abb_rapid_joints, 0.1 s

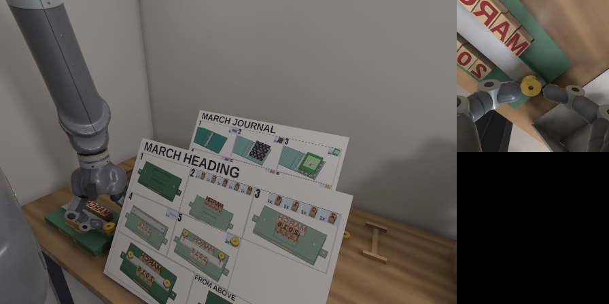R joints -55 39 -11 136 51 10 24, 313 242 841, 0 0 -100, 83 -56 0, 26, tips 0 -26 158, 30 122 159, 0 23 160, -30 116 164. Torso joints 838. Base. Camera 159 -292 1265, 67 62 -42, 69 -73 2
MoveAbsJ [-54.8,38.7,-11.4,136.2,50.8,10.4,24.5], vmax, fine, tool0;
g_MoveTo 26.2;
Set_thumb [0.0,-26.4,158.2];
Set_index [30.3,122.2,159.3];
Set_middle [0.0,23.1,159.7];
Set_ring [-30.3,116.1,164.4];
Set_torso [838.2];
Set_base [0.0,0.0,0.0];

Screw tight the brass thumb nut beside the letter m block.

MoveAbsJ [-54.1,38.5,-10.6,136.1,47.4,10.1,20.9], vmax, fine, tool0;
Set_thumb [0.0,-25.9,158.3];
Set_index [30.3,123.6,157.9];
Set_middle [0.0,23.3,159.6];
Set_ring [-30.3,121.1,160.4];
